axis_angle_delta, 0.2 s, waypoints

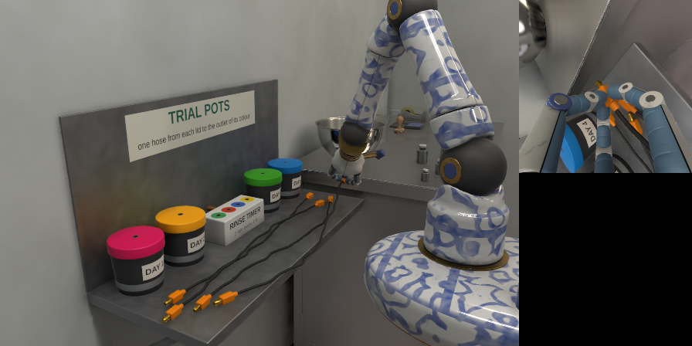R 427 -359 79, 32 -63 -71, 1 75 -66, 6, tips 0 -6 142, 13 3 145, -13 3 145. Base. Camera 1 855 484, 49 -82 -29, -86 -51 -2

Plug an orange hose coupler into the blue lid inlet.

position: 0.9 0.0 3.0; rotation: 0.64 -0.56 -0.53 13.2; gripper: 0.0; thumb: 0.0 0.4 -0.2; index: -2.0 -0.5 -1.1; middle: 1.9 -0.6 -1.1
base: 0.0 0.0 0.0
